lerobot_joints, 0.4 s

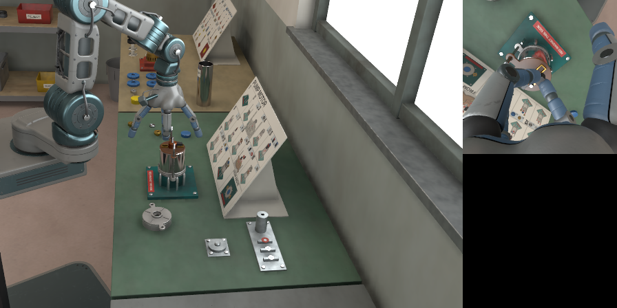R joints 76 -80 0 129 0 51 -58, 379 -139 178, -1 0 -100, 46 89 0, 3, tips 0 -11 157, 97 0 156, 0 11 158, -98 0 156. Torso joints 580. Base. Camera -338 -1310 919, 55 66 -50, 80 -60 8
{"j1.pos": 75.6, "j2.pos": -80.1, "j3.pos": 0.0, "j4.pos": 129.5, "j5.pos": 0.1, "j6.pos": 51.0, "j7.pos": -58.2, "grip.pos": 2, "thumb_x.pos": 0.0, "thumb_y.pos": -11.2, "thumb_z.pos": 156.9, "index_x.pos": 97.0, "index_y.pos": 0.0, "index_z.pos": 155.6, "middle_x.pos": 0.0, "middle_y.pos": 10.8, "middle_z.pos": 157.6, "ring_x.pos": -97.5, "ring_y.pos": 0.0, "ring_z.pos": 155.9, "t1.pos": 580.1, "forward.pos": 0.0, "left.pos": 0.0, "turn_left.pos": 0.0}

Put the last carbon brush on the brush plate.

{"j1.pos": 75.9, "j2.pos": -85.4, "j3.pos": -3.9, "j4.pos": 135.2, "j5.pos": 5.0, "j6.pos": 44.3, "j7.pos": -57.2, "grip.pos": 0, "thumb_x.pos": 0.0, "thumb_y.pos": -3.7, "thumb_z.pos": 153.2, "index_x.pos": 97.1, "index_y.pos": 0.0, "index_z.pos": 155.6, "middle_x.pos": 0.0, "middle_y.pos": -0.7, "middle_z.pos": 150.7, "ring_x.pos": -97.2, "ring_y.pos": 0.0, "ring_z.pos": 156.1, "t1.pos": 580.1, "forward.pos": 0.0, "left.pos": 0.0, "turn_left.pos": 0.0}
